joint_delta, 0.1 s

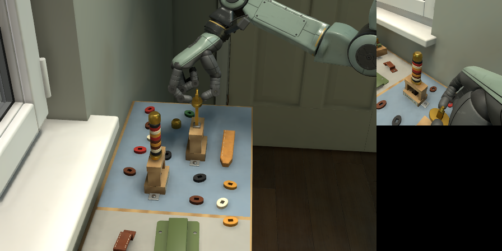R joints 5 4 100 38 -88 -29, 512 120 144, -26 30 -92, 80 60 -3, 11, tips 23 34 130, 24 74 131, 8 54 76, -14 52 68. Torso joints 772. Camera 33 1152 813, 37 -76 -54, -90 -43 0

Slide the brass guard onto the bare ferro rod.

R500494454502543466489t501511494i502488494m500500500r500500500
